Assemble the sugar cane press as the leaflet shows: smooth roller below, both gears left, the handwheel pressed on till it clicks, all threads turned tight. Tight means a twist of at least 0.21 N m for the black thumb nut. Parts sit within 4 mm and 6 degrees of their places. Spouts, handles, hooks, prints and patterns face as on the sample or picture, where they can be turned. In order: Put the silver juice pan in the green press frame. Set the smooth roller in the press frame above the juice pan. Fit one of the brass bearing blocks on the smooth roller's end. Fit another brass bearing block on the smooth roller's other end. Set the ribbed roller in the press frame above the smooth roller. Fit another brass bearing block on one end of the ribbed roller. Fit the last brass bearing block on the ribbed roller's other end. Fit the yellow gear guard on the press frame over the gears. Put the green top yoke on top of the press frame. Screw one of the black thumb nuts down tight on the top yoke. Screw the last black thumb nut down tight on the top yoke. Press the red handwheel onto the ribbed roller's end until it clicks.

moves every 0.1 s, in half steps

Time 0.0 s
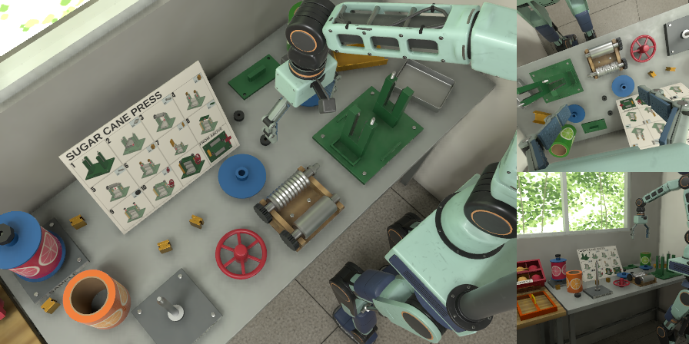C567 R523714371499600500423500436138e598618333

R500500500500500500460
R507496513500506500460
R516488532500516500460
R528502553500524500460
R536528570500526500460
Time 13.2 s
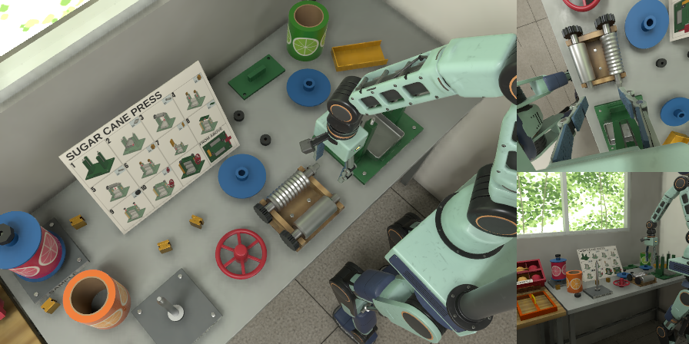C567 R544758362500600500433500574070e590620333

R467546407
R471548417
R478552436
R487542460
R495520483
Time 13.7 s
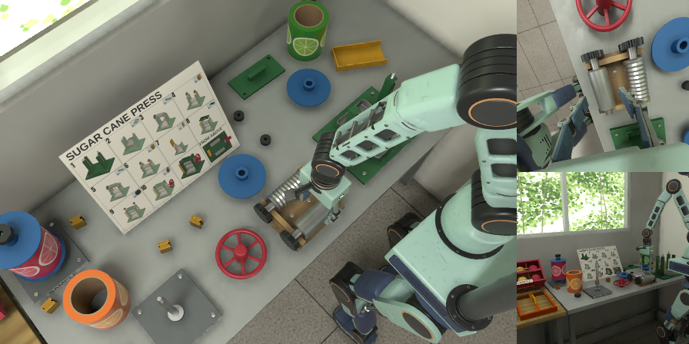C567 R537771343500600500432500574070e576624330

R499504496
hold
hold
hold
R500522500
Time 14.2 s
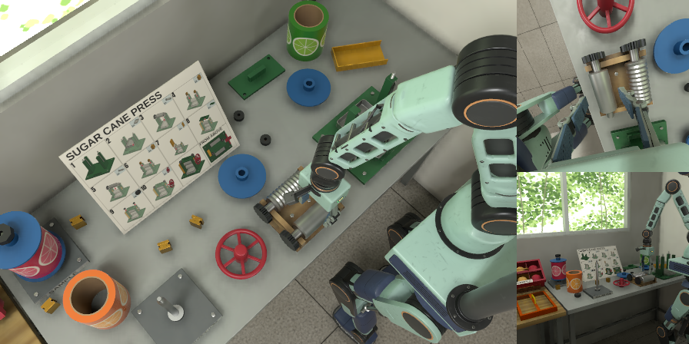C567 R536772342500600500432500574070e576625330

R500544500
R499552501
R500550500
R501544499
R499536499500498500500
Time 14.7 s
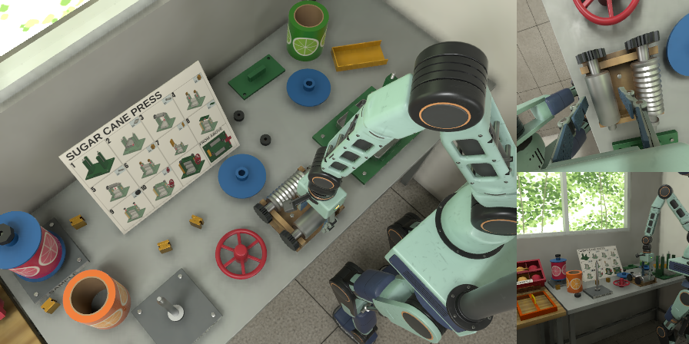C567 R536785342500600500432500574070e564632333

R500524500
R500512500
hold
hold
R500500500500500500472
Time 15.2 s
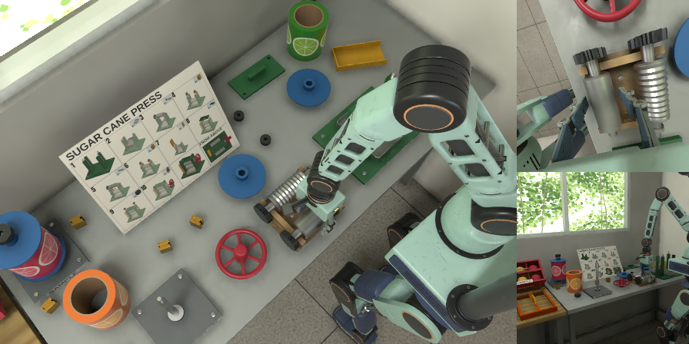C567 R536788342500600500432500573070e560635334

hold
hold
hold
hold
hold
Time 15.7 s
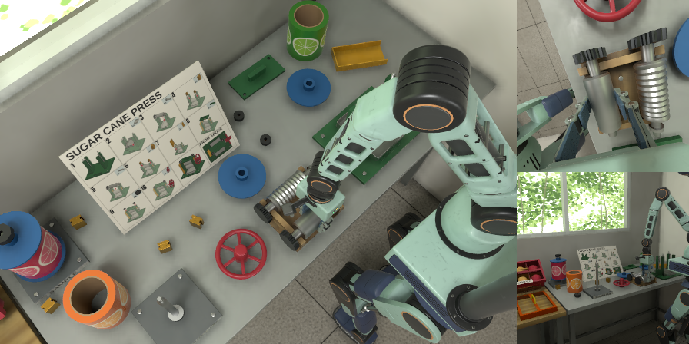C567 R536788342500600500432500573050e560635334

R500496500
R500476500
R500448500e547466491
R499416501e577448485
R501384507e598444478
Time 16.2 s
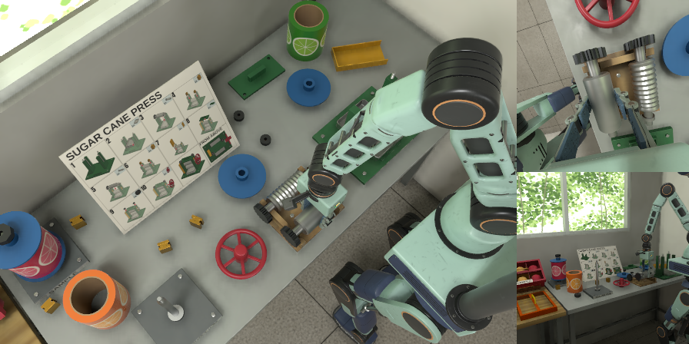C567 R536780342501600500432501573050e568629333

R507376513e609446479
R511382520e609458482
R520392533e604472487
R523394544e598480490
R533402557e588486488
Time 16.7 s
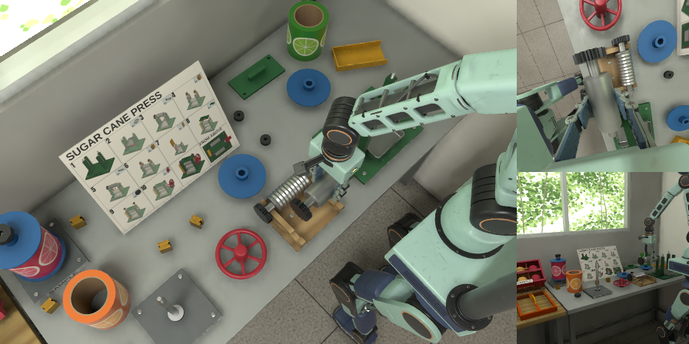C567 R541751349501600499432501573050e597617328

R538412566e577492488
R543422572e564496492
R548430579e548500493
R552434589e540500493
R553440588e526502498
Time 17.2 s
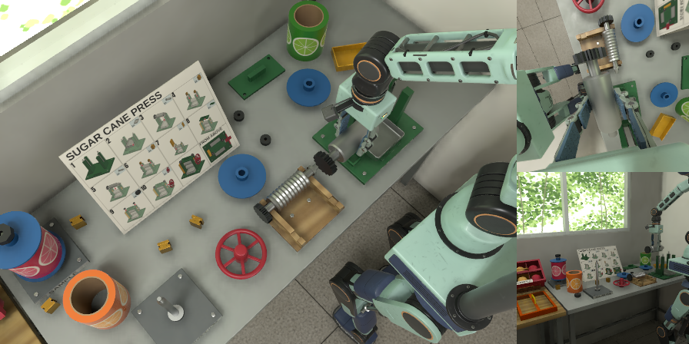C567 R555732372500600499432501573050e612616326

R552446586e516500502
R552446586e510500504
R554452589e498502510
R554464589e485502517
R553492588e471504528
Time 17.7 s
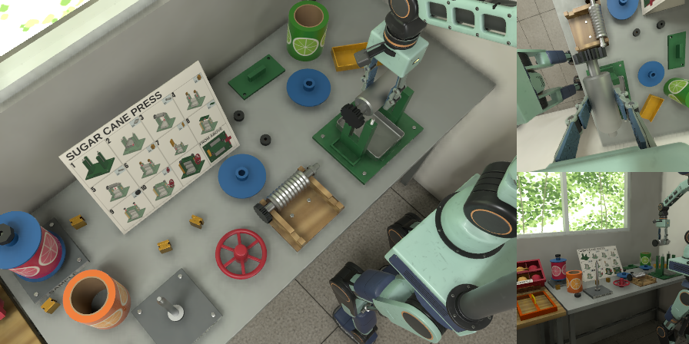C567 R570723396500600499432501573050e612616328

R550520579e458508540
R538554560e448512547
R523576539e446516551
R514586517e448520552
R506574506e458520543
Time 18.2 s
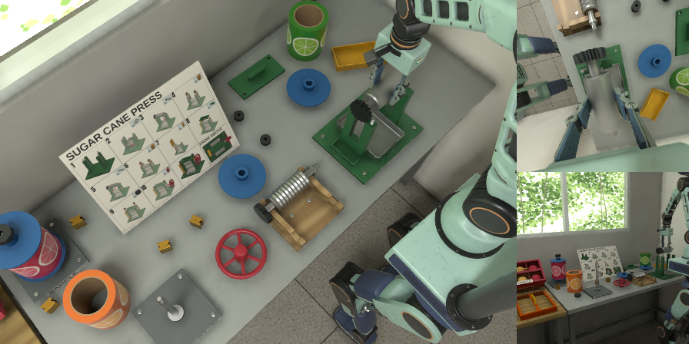C567 R578744408501600499432501573050e598619341

R501536499e480512525
R500502497e498504507
Re503500500
R499486499
R499488499
